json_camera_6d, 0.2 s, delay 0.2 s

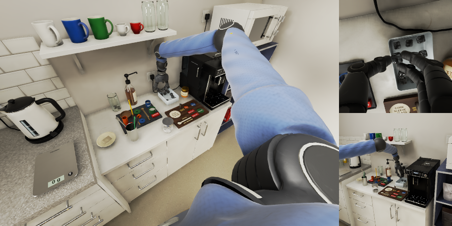R -68 -195 1145, -6 58 81, 94 -24 23, 14, tips 0 -19 176, 15 21 178, -15 13 176. Base. Head -34 44. Camera 744, 0 -72 -69
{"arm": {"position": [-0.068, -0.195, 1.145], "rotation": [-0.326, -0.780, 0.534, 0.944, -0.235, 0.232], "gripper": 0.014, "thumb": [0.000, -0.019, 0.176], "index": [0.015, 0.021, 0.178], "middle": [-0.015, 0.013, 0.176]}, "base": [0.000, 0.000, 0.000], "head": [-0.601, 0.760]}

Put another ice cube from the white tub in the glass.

{"arm": {"position": [-0.159, -0.167, 1.074], "rotation": [-0.308, -0.875, 0.373, 0.945, -0.234, 0.230], "gripper": 0.000, "thumb": [0.000, -0.014, 0.174], "index": [0.015, 0.011, 0.175], "middle": [-0.015, 0.013, 0.177]}, "base": [0.000, 0.000, 0.000], "head": [-0.600, 0.759]}
